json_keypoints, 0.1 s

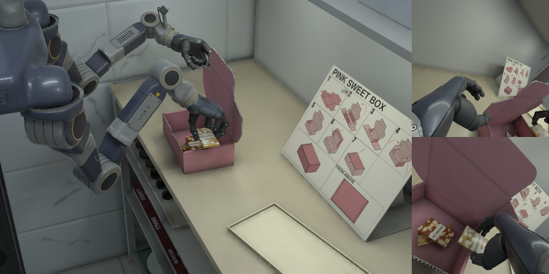R 486 11 118, -1 -1 -100, 100 -1 -1, 42, tips 15 17 124, 23 74 125, 6 74 125, -10 42 56, -22 42 50. L 570 315 181, 0 -91 -42, -100 0 0, 36, tips 15 -21 124, 23 -72 125, 6 -72 125, -10 -40 67, -22 -39 59. Base. Camera 45 -1293 984, 27 80 -54, 95 -32 0
{"right": {"points": [486.7, 11.8, 237.9, 455.3, 11.2, 118.0, 516.8, 10.3, 117.7], "thumb": [14.6, 17.1, 124.1], "index": [23.3, 73.6, 125.3], "middle": [6.3, 73.6, 125.5], "ring": [-9.7, 42.5, 55.9], "little": [-22.0, 41.8, 50.4]}, "left": {"points": [570.4, 424.2, 231.2, 541.8, 315.6, 180.5, 598.0, 315.4, 180.6], "thumb": [14.8, -21.0, 124.3], "index": [23.5, -72.4, 125.2], "middle": [5.9, -72.1, 125.1], "ring": [-10.3, -40.4, 66.5], "little": [-21.5, -39.0, 59.4]}, "base": [0.0, 0.0, 0.000]}

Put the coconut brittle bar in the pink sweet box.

{"right": {"points": [487.9, 63.2, 235.2, 464.1, 63.0, 115.3, 510.8, 62.3, 115.1], "thumb": [15.1, 28.9, 122.1], "index": [22.8, 67.7, 124.4], "middle": [6.1, 67.7, 124.1], "ring": [-9.8, 42.6, 55.7], "little": [-21.6, 41.8, 50.4]}, "left": {"points": [570.4, 424.5, 231.6, 542.1, 315.9, 180.8, 597.8, 315.6, 180.9], "thumb": [14.9, -21.4, 124.3], "index": [23.5, -71.8, 125.9], "middle": [5.9, -71.6, 125.2], "ring": [-10.3, -40.5, 66.6], "little": [-21.0, -38.9, 59.3]}, "base": [0.2, -0.1, 0.000]}
